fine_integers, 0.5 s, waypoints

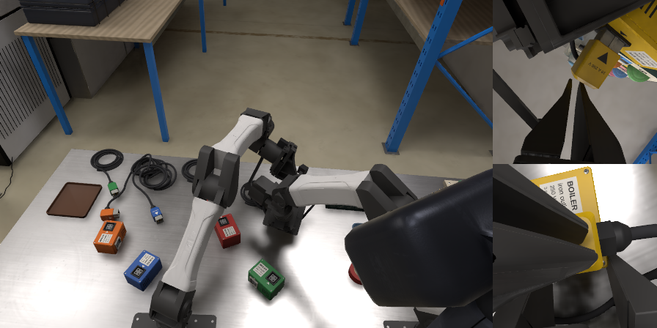R 436 0 24, 48 -18 -86, -35 -94 0, 55. L 444 -8 106, -35 -86 -37, 90 -20 -39, 8. Camera -239 135 817, 73 1 -68, 2 -100 2
43638,25,2351,28951,-5210,8045,5473,44420,-800,10637,15957,16682,-14520,786

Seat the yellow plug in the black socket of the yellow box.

43636,23,2352,28954,-5200,8022,4466,44478,-711,10301,15921,16660,-14474,803
